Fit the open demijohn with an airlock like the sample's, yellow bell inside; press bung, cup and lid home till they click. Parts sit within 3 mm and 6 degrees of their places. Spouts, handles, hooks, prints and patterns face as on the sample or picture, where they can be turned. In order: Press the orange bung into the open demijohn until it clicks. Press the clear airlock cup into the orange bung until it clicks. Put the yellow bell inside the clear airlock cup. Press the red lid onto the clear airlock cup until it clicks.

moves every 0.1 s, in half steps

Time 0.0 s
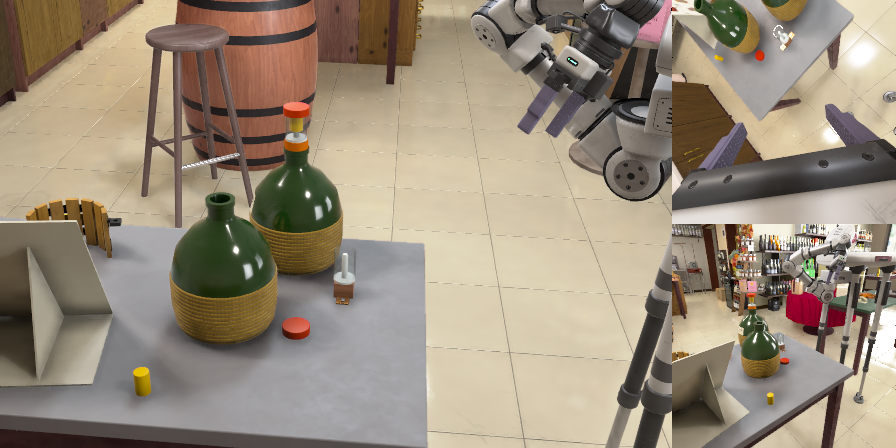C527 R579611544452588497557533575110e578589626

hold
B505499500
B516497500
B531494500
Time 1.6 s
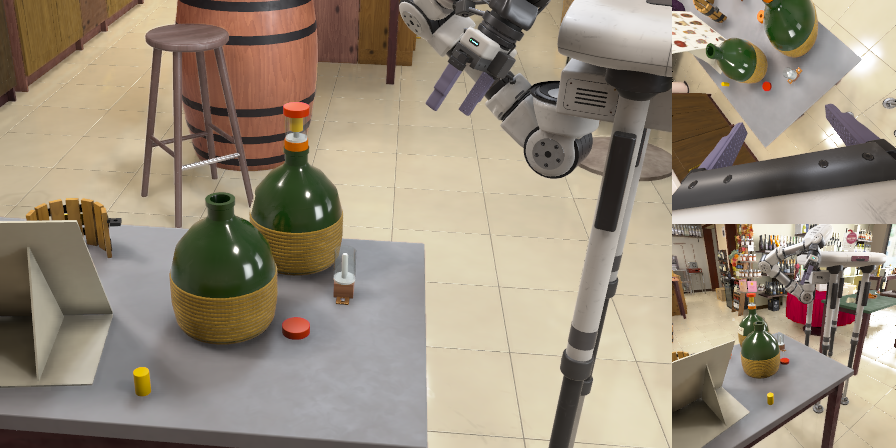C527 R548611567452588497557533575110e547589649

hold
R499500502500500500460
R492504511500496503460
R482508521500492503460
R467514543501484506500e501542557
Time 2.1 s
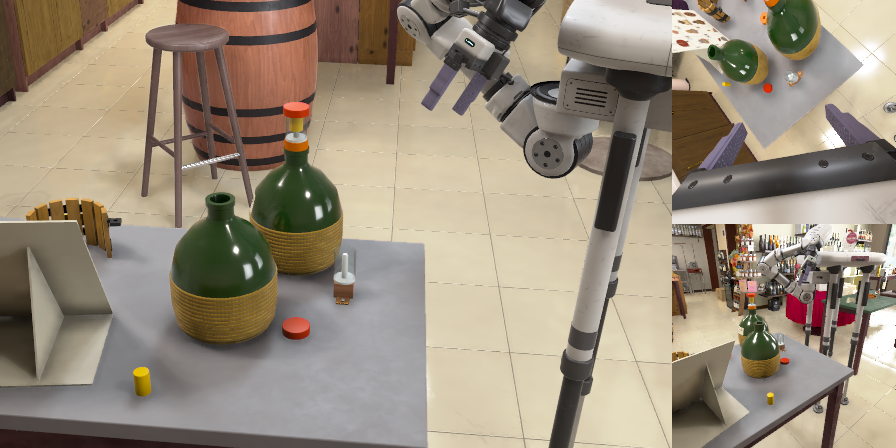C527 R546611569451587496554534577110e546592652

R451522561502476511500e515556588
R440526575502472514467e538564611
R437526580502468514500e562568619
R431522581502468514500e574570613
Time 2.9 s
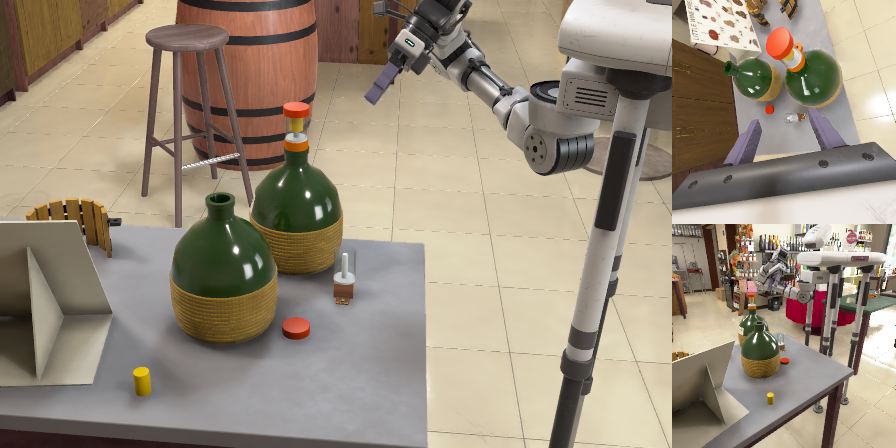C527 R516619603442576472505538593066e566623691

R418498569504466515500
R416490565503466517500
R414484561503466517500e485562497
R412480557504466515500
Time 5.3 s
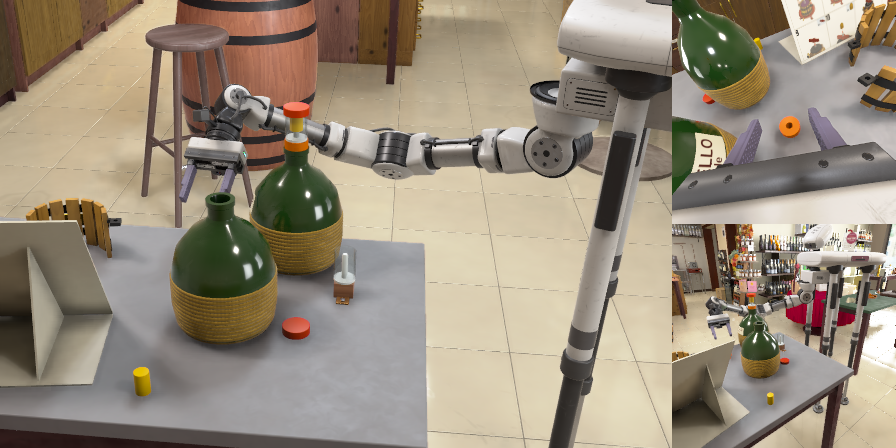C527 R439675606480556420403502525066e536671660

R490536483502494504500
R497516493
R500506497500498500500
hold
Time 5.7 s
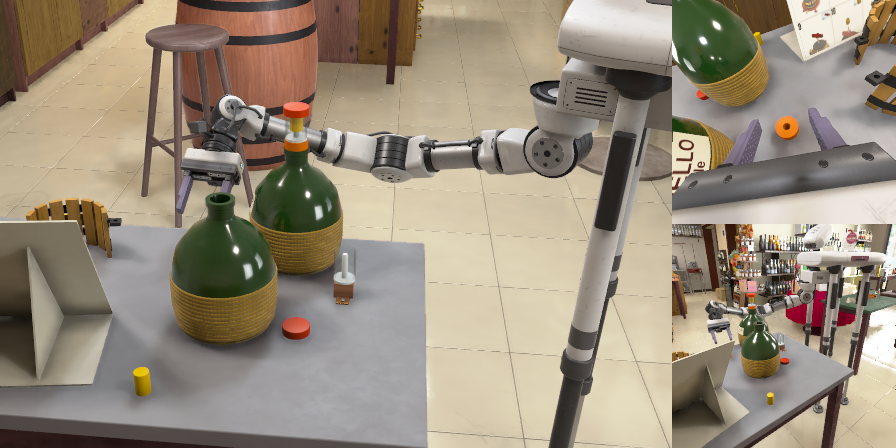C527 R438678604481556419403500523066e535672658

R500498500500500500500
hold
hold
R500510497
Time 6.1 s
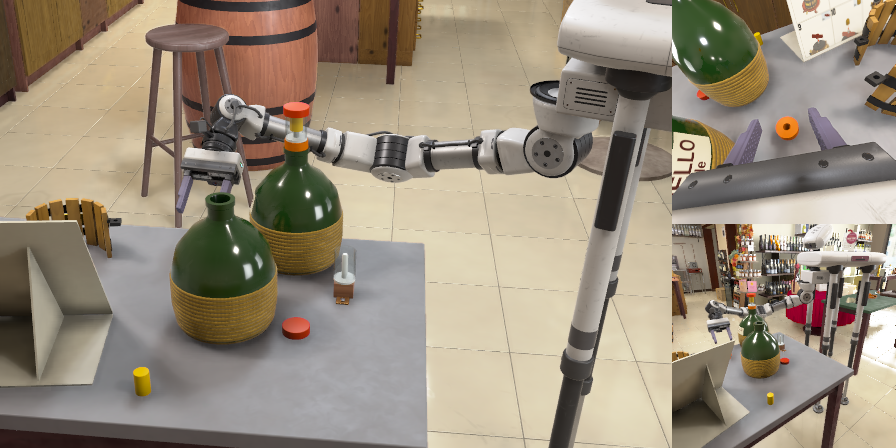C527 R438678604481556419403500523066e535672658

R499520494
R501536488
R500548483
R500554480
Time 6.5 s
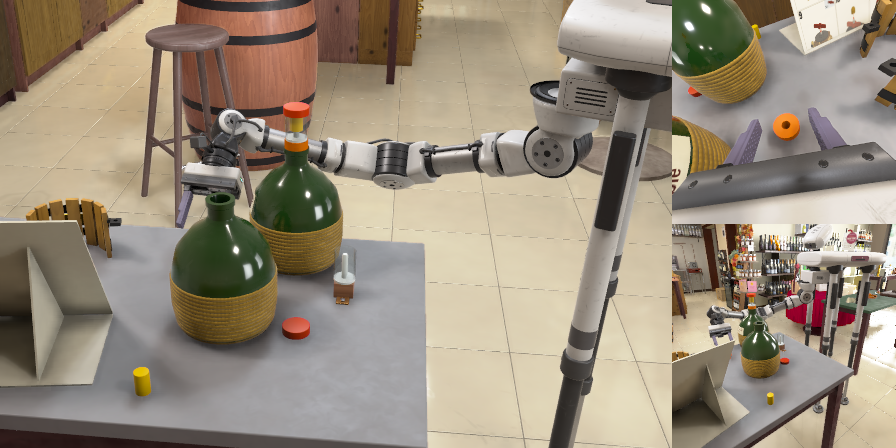C527 R438686601481556419403500523066e536675657

R500552480
R499538484
R499524492
R498510496
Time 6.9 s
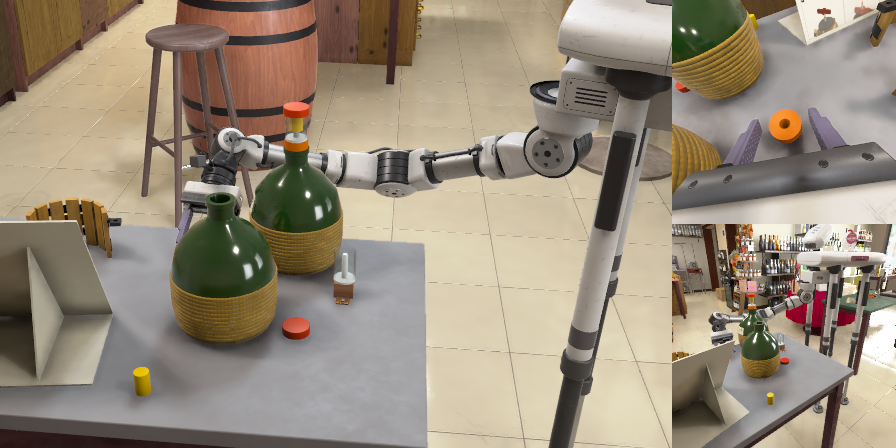C527 R438694598481556419403500523066e537679655

hold
R500500500
hold
R499500502500500500460
R499500502500500500460
R500500500500500500460
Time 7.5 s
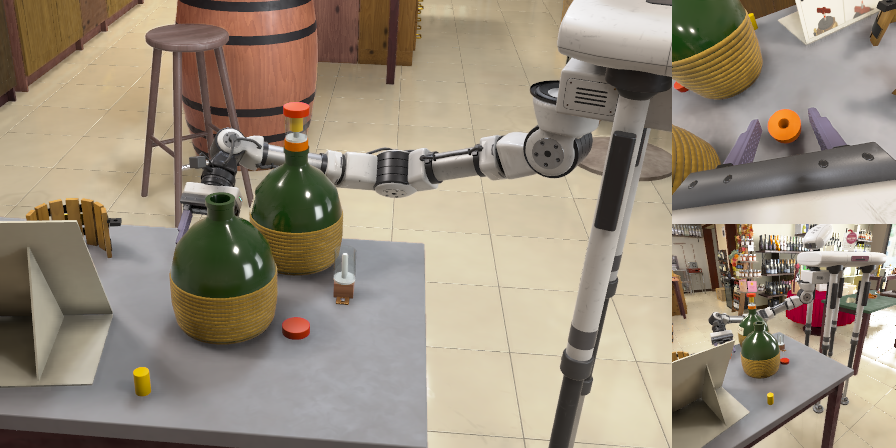C527 R438694598481556419403500523060e537679655

R500500500500500500460
R500500500500500500460
R500500500500500500490
R500498500500500500490
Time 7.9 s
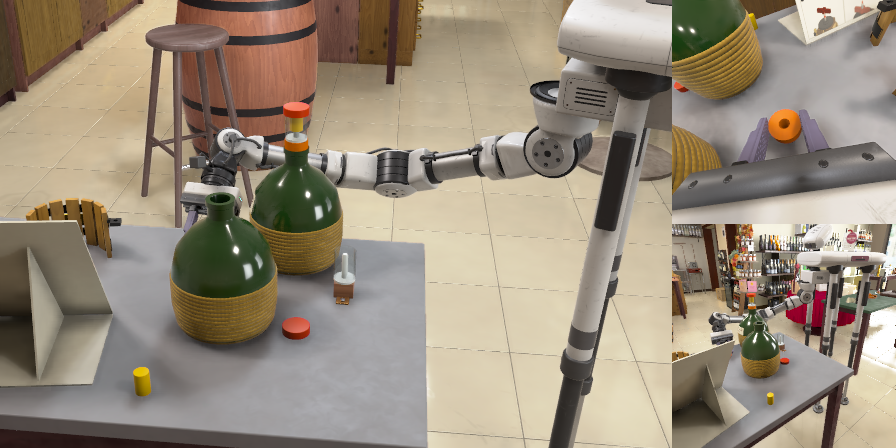C527 R438694598481556419403500523042e537679655

R500488500500500500490
R498472499
R492446497500502500500e490480497
R484424495500504500500
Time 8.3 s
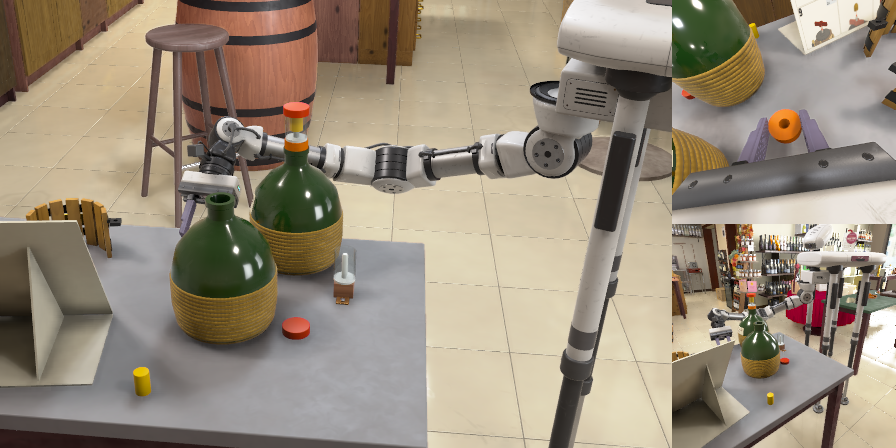C527 R437686598480556420403500524042e535677655

R471412492500508500500
R461406489500512500500
R456404485500514500500
R459402482500514500500
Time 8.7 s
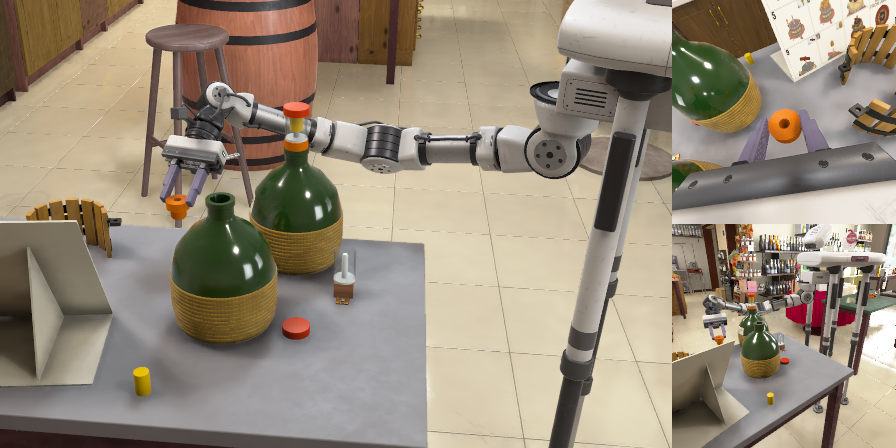C527 R429668596475556421405501531042e529664652

R469402478499516502500
R483402473499518502500
R500404466500520500500
R515408459500522500500
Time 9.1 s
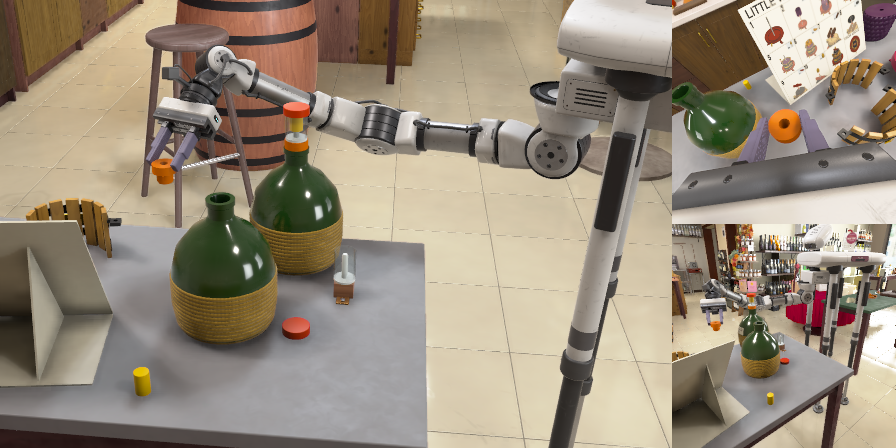C527 R426645589463556426411501545042e526652650

R530414455500522500500e503482512
R540418452500520500500
R546424450500522500500
R552430449500524500500
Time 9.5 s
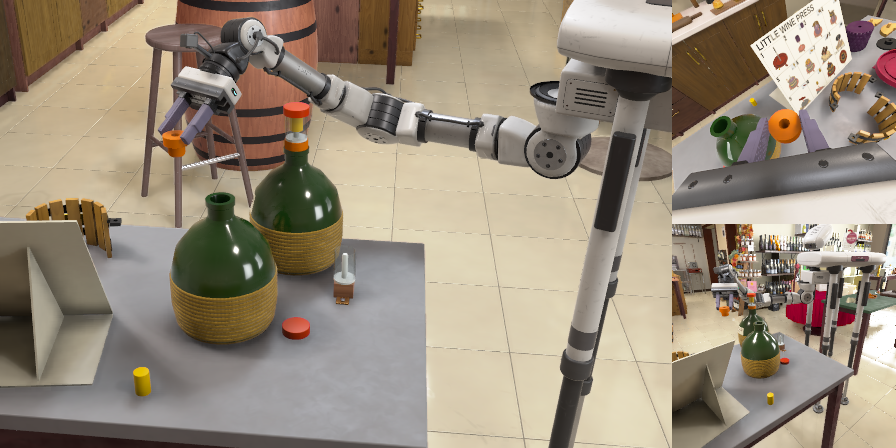C527 R435628578451556433419500559042e528647653

R560442447500528500500
R567456445500530500500
R574476445500532500500e508482513
R578496448498534499500e502488504
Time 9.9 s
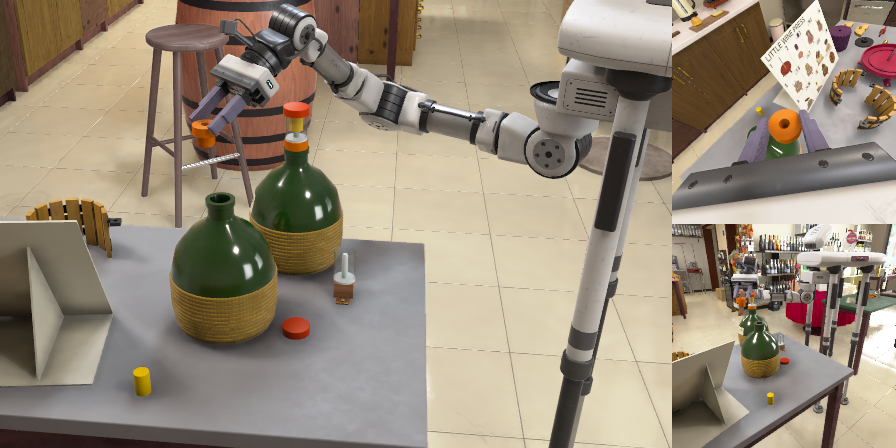C527 R450620567437556447435499576042e529641656

R580518452498536499500
R581532457500536500500
R573542464500532500500
R564542470498526499500
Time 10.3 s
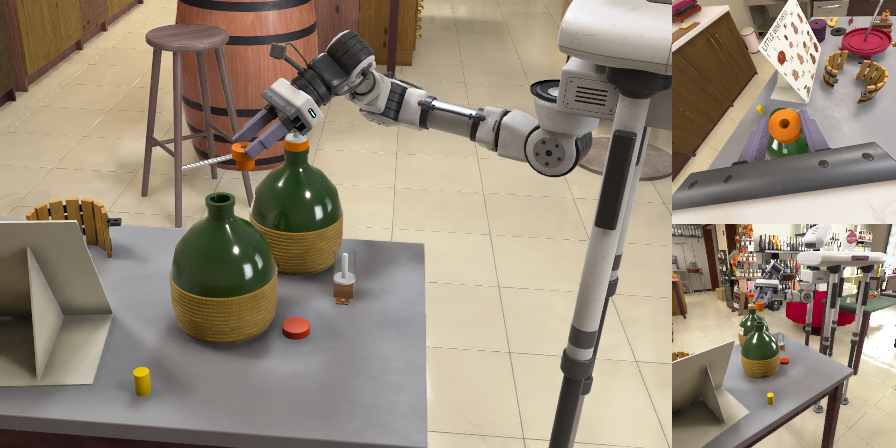C527 R466627558425556464456500590042e529639656

R545534478500520497500
R529520487501512498500
R515508493500506500500
hold
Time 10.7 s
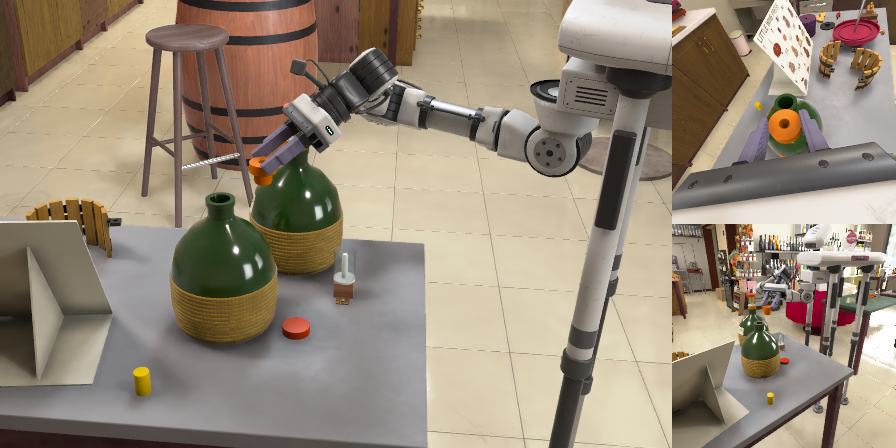C527 R472631556423556470463500593042e528638653

hold
hold
R488500496
R473500490
R450500481
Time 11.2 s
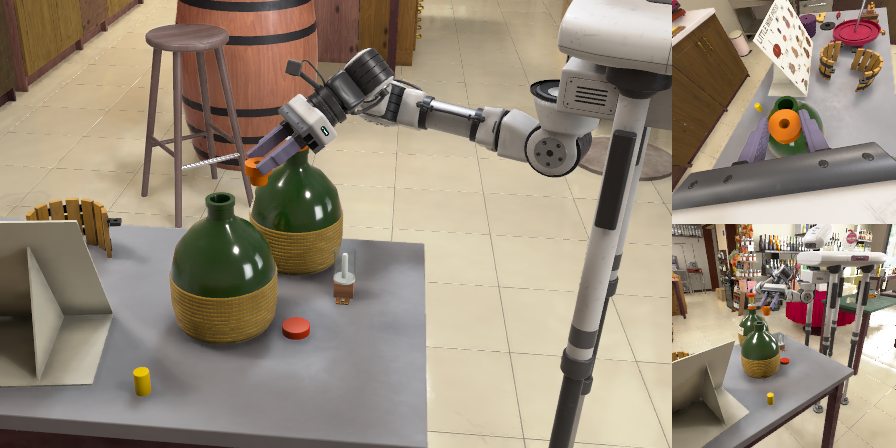C527 R470631555423556470463500593042e527638652

R434500475
R433506476500500500500
R447512481
R470518490
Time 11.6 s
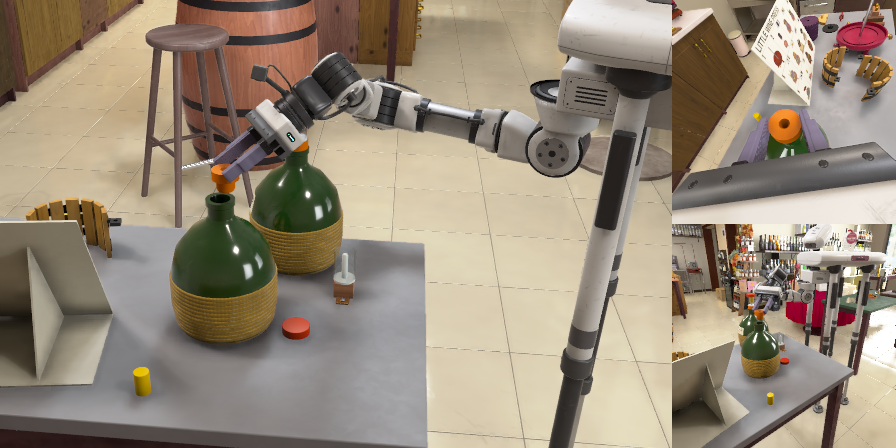C527 R456632550423556470463500593042e525638645

R491520496
R498520499
R500518500
R499520502
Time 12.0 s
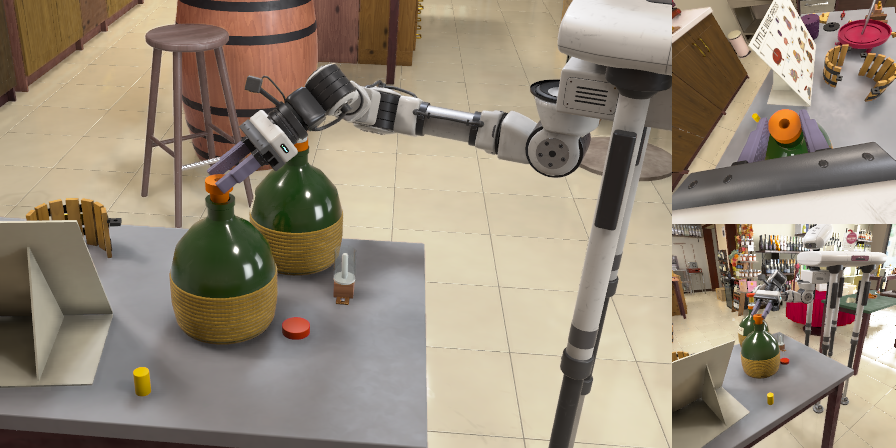C527 R454636549423556470463500593042e525640645

R502522501
R500524500501500498500
R498528499504500495500
R496528499503500492500
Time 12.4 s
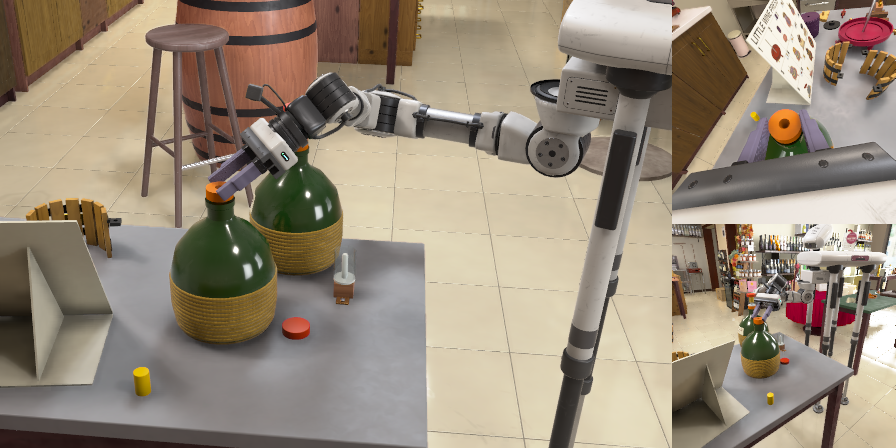C527 R454639550423556470463500593042e525642646

R496534499503500492500
R494536498503500492500
R494544498505500489500
hold
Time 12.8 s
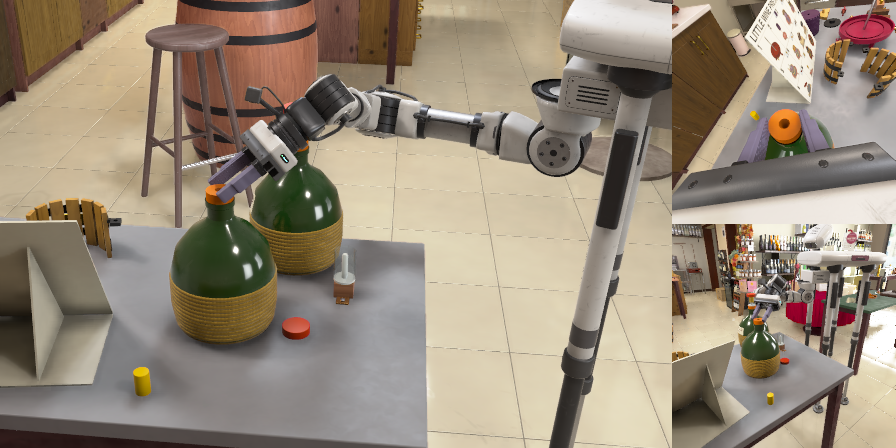C527 R454640550423556470463500593042e525643646

hold
R494536498504500491500
R496526499504500495500
R497518500502500497500
R498510499500500500500
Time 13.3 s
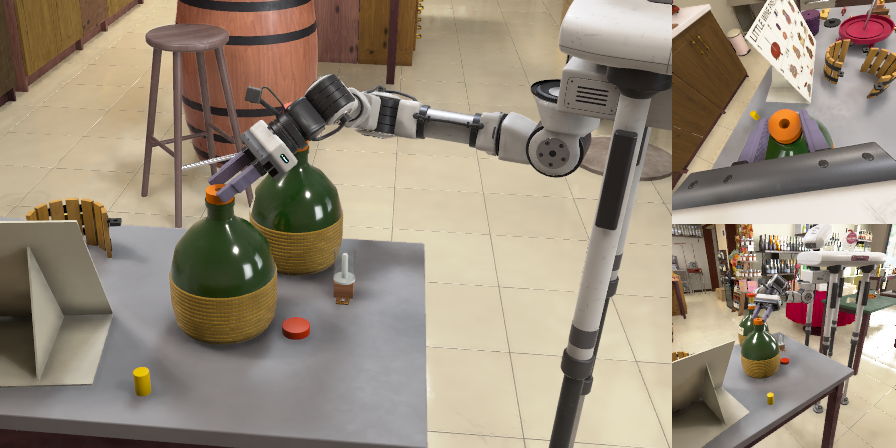C527 R454640550423556470463500593042e525643646

R498508499
hold
hold
R498508499500500500521
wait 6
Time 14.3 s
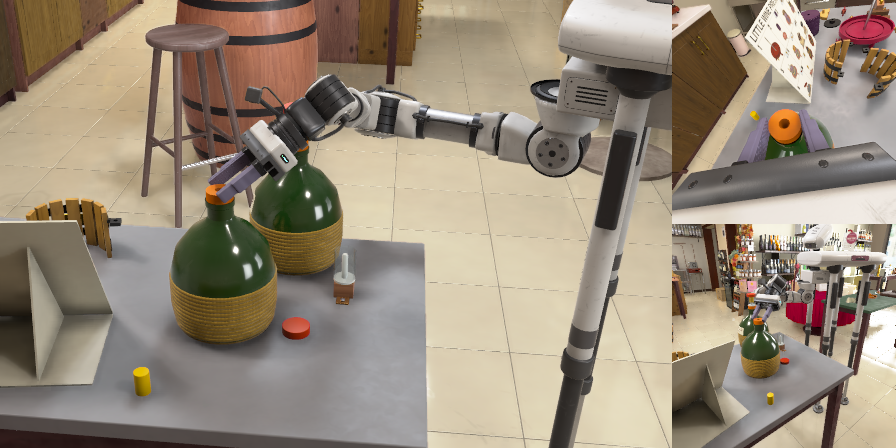C527 R454640550423556470463500593042e525643646

hold
hold
R502498501
R503492502
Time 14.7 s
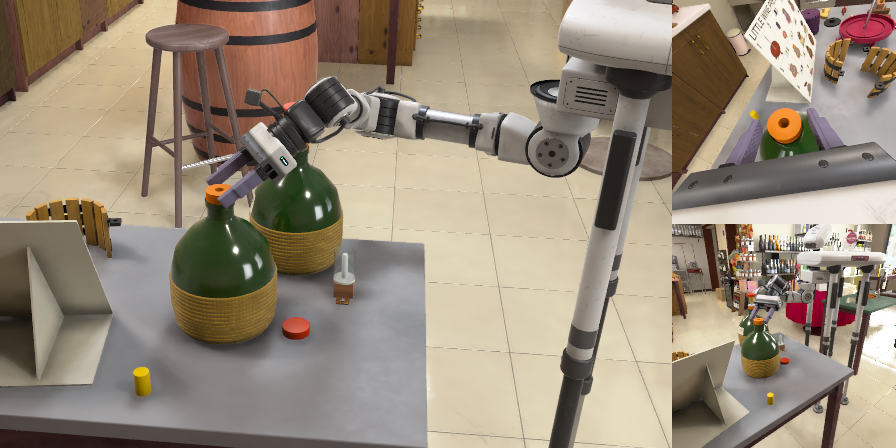C527 R454641549423556470463500593063e525643646

R509482504
R514460508500502500500
R512434514500506500500
R514420518501514498500
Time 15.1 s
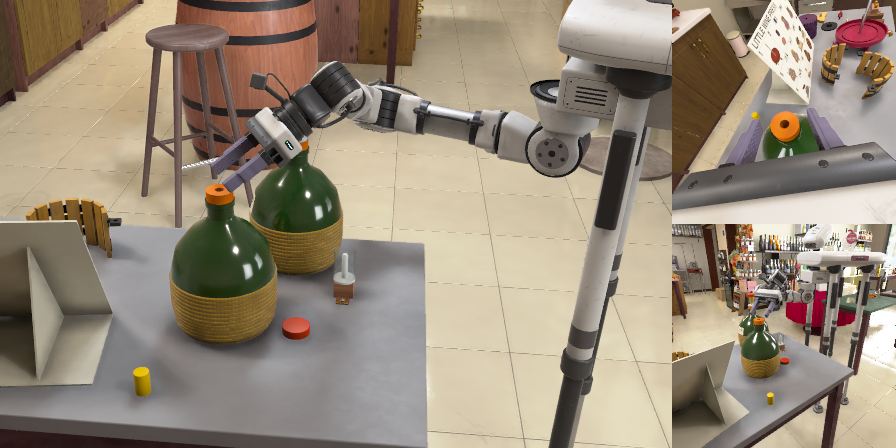C527 R456633551422556471465500594063e525638646

R521424525501520498500
R536464529501522498500
R552528530500520497500
R563572529500516497500
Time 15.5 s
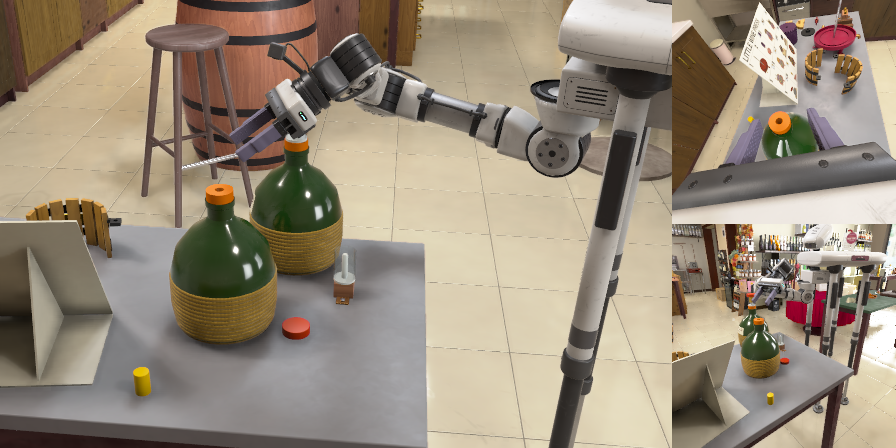C527 R464626557420557483479500598063e526631647

R567586527501514498500e507540527
R568586525501516498500e505544524
R570586523500516497500e510518524
R571584524500516497500e518472530
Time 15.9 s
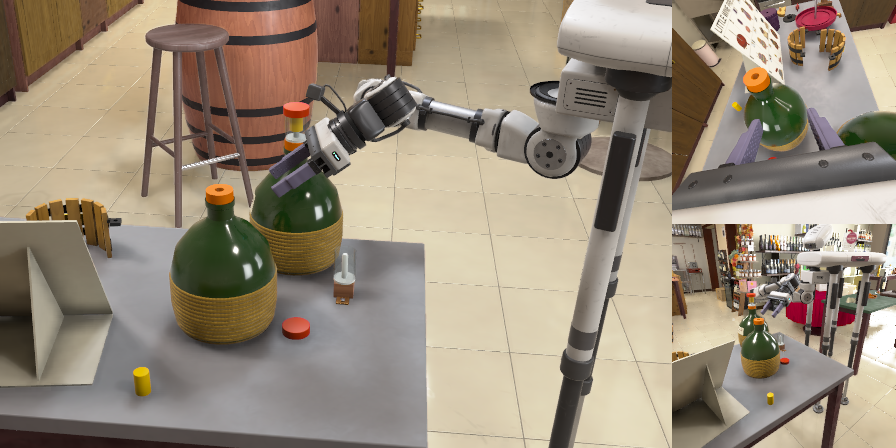C527 R479644562419558492490501600063e528638653

R577580526501520496500e518442520
R583574525501524496500e513424502
R586570525501526496500e510416483
R587562523501528496500e501428461
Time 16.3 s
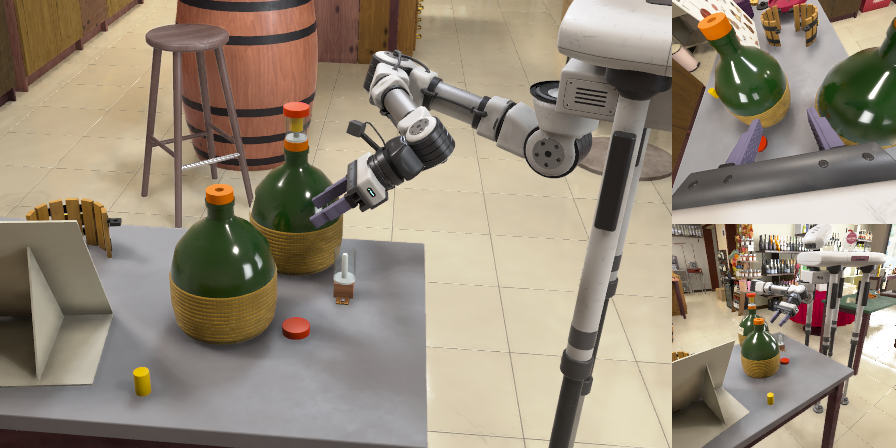C527 R496660568420559505507500600063e531623654

R584554521501530496500e493442448
R570542516501526496500e489466447
R549526511501520496500e491480459
R526514504500512497500e494488474
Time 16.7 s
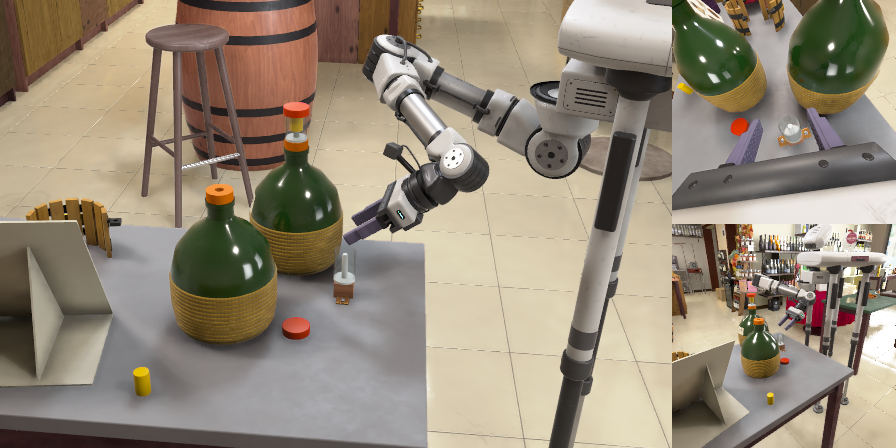C527 R511669572423561520525500597063e529615644

R512506501e500490490
hold
hold
hold
hold
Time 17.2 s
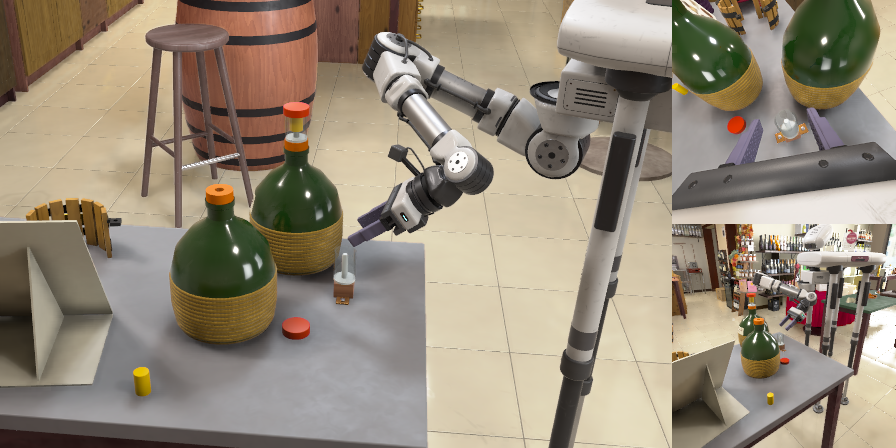C527 R512670572424561521527500596063e530613643

R498508499
R496520499
R490538500
R485552504
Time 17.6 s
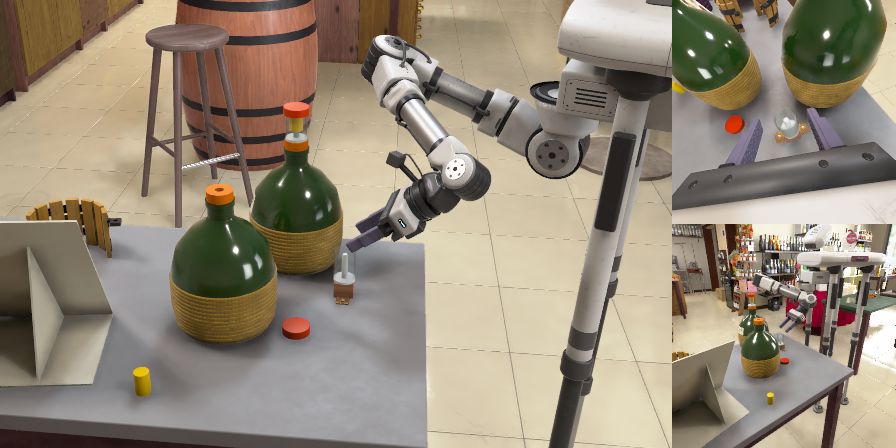C527 R511674572424561521527500596063e529615642

R479556505
R475552507
R474542506
R475530507
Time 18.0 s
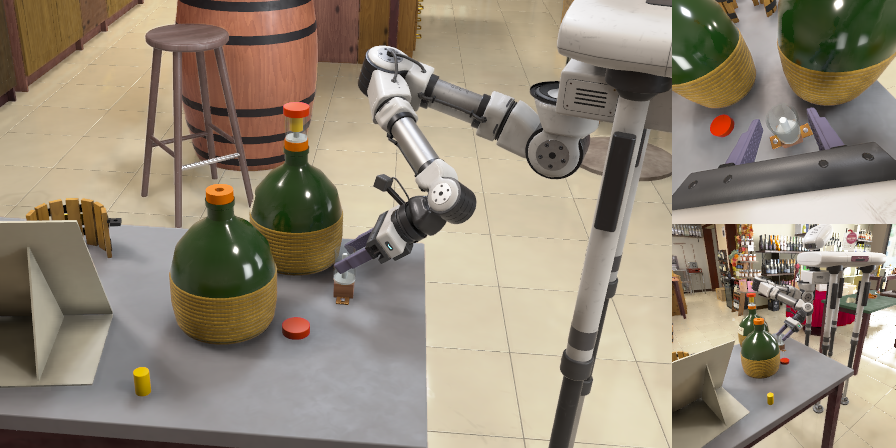C527 R506685573424561521527500596063e527620642

R481520506
R486514505
R492508501
hold
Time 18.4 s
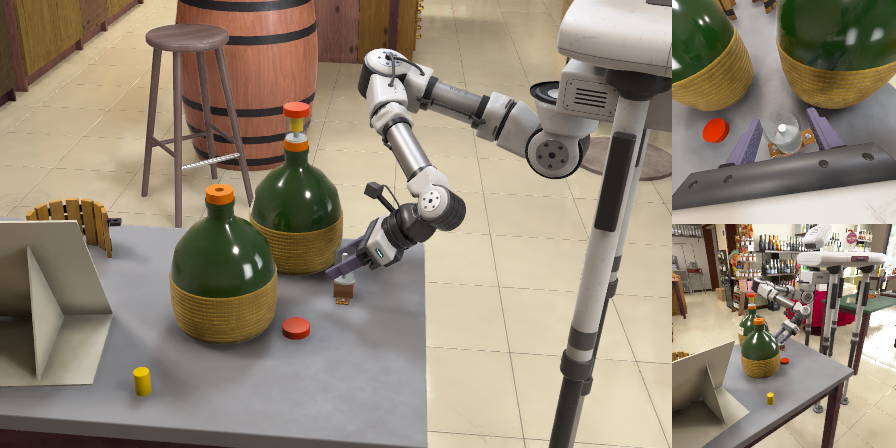C527 R503688574424561521527500596063e527622644

hold
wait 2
R502500501501500498471
hold
hold
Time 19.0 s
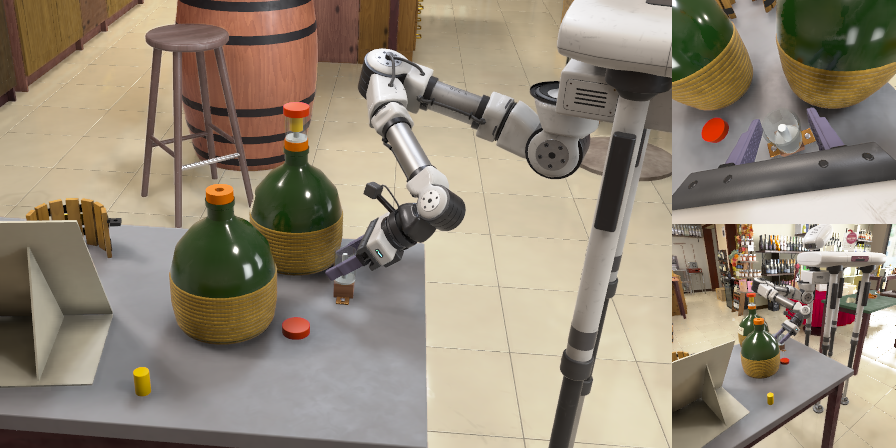C527 R503688574424562522527499596060e527622644

hold
hold
hold
R498498499
R498488499500500500494
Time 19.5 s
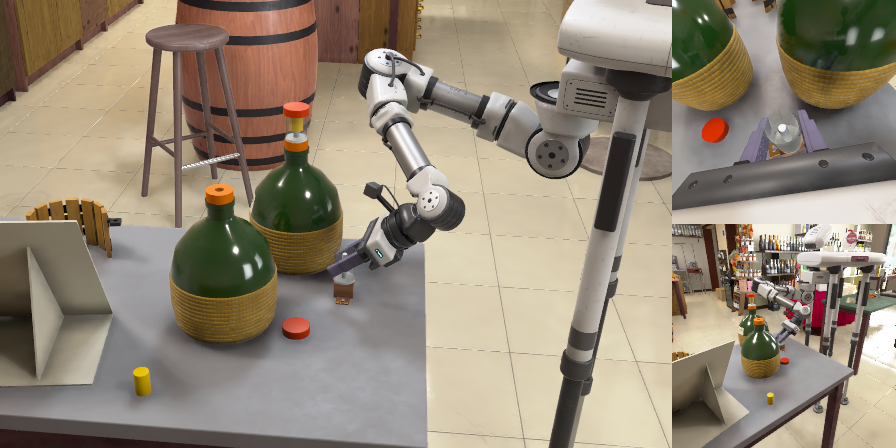C527 R503688574424562522527499596039e527622644

R500474500
R502460501
R500448500
R495432494500496500500
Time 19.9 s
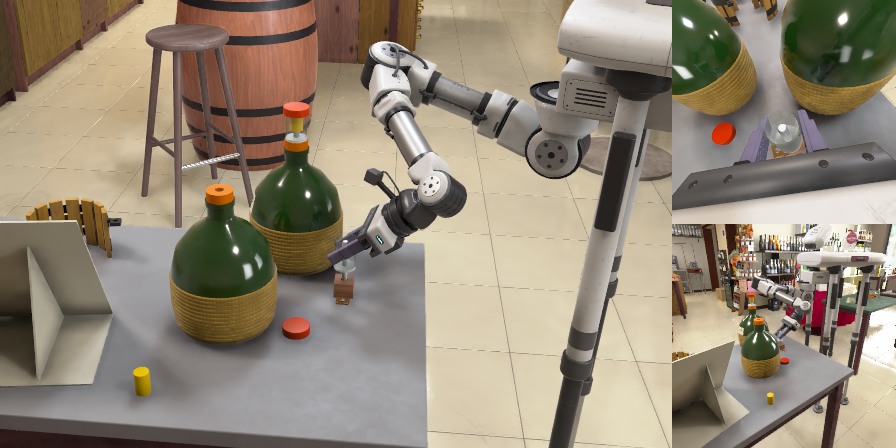C527 R503680574424562521527499596038e529618645

R489416485499490502500
R480408473499480502500
R470406466500472500500
R457408467500468500500e516504536
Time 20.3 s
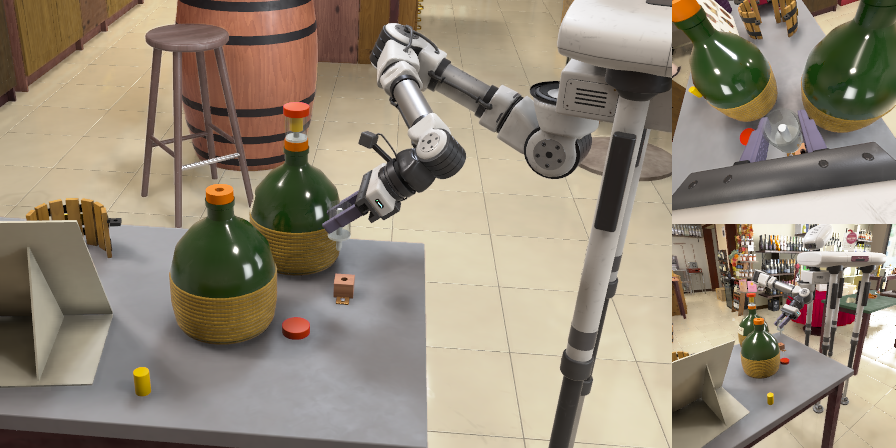C527 R499661569422562511514500599038e534610650

R448412470500468500500e509520539
R437416474499468502500
R435418477499468502500
R435418477499468502500
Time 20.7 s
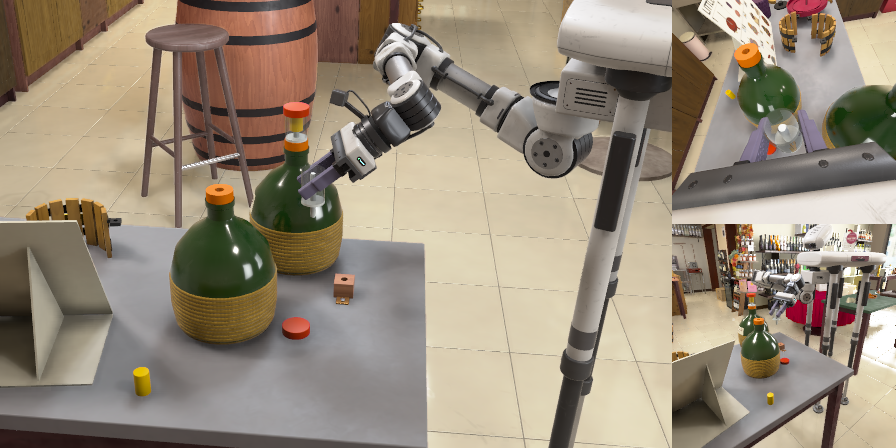C527 R488645564422562495493500600038e537612657

R438418477500468500500
R446420476500470500500
R456428478499474502500
R470448483499480502500
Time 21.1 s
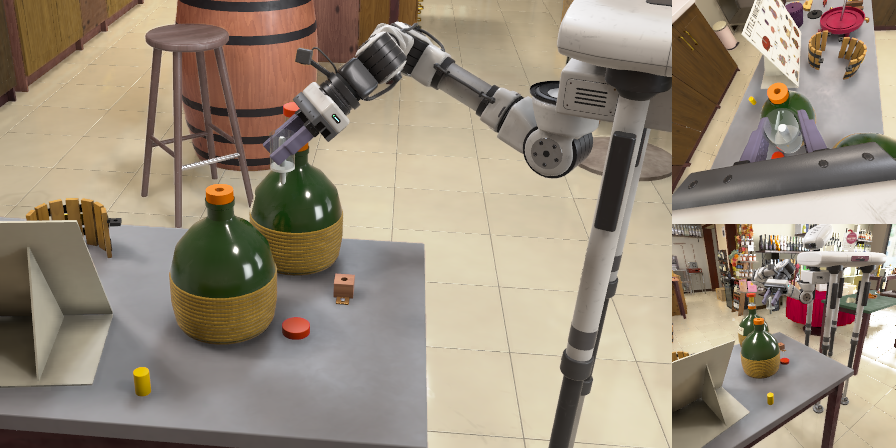C527 R476628559425562477471500596038e537612658

R481468489499488502500
R492484494
R497496498500498500500
R500500500
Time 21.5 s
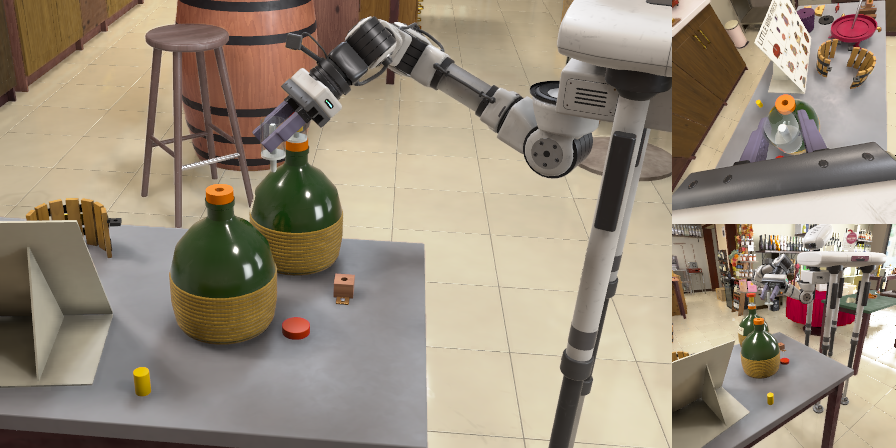C527 R472622557427562471463500593038e537612657

hold
hold
hold
R486500495
R471500489
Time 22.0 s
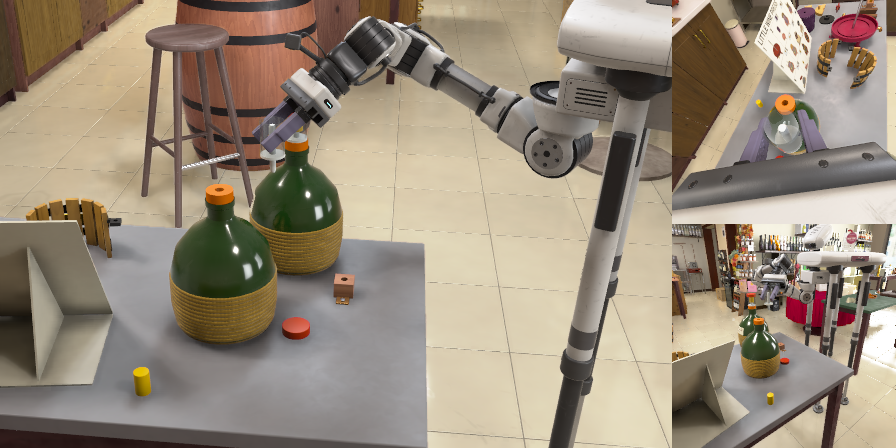C527 R472622557427562471463500593038e536612656

R446500478
R427500472
R419502468
R424506469
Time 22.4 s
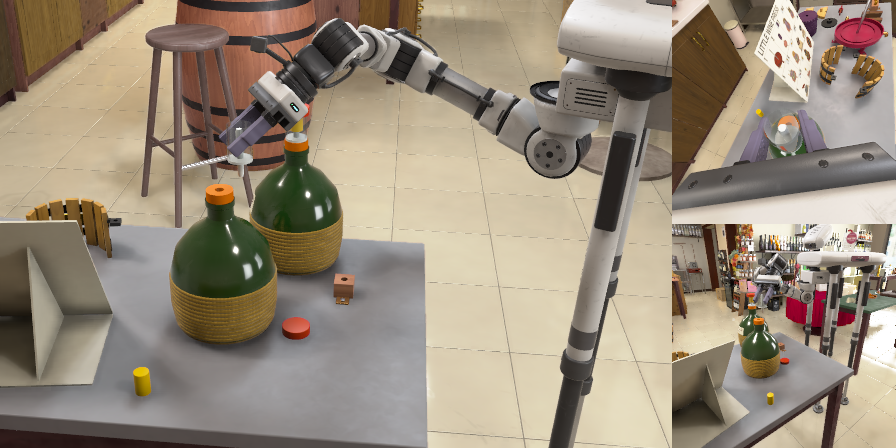C527 R460622552427562471463500593038e531613647

R451516479
R480524490
R496524499
R500520500
